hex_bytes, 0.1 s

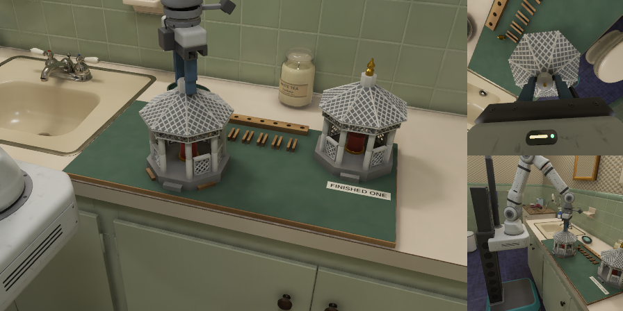R -87 398 841, 0 100 0, 46 0 -89, 41. Base. Camera 1413, 1 56 83, 100 -2 0

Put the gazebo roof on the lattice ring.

8008008008008008009B0800800800
